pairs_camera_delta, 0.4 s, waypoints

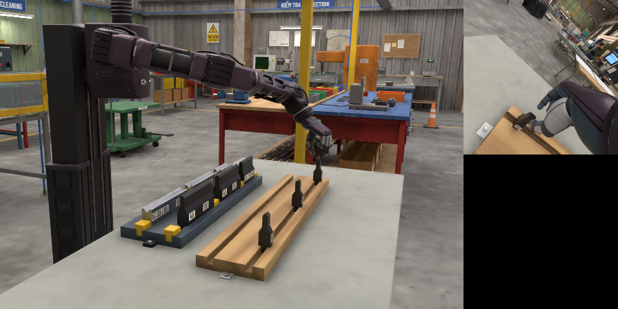R 271 -3 1350, -2 97 22, 92 11 -37, 13, tips 12 21 104, 13 57 105, 5 37 63, -8 34 56, -18 33 50. Base. Camera 404, 2 -98 -22

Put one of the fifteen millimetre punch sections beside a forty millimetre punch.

position x=+0 y=+17 z=+3 grip=-5 thumb thumb_x=+0 thumb_y=+5 thumb_z=+0 index index_x=+0 index_y=-5 index_z=+0 middle middle_x=+0 middle_y=+0 middle_z=+0 ring ring_x=+0 ring_y=+0 ring_z=+0 little little_x=+0 little_y=+0 little_z=+0 | base forward=+0 left=+0 turn_left=+0.0
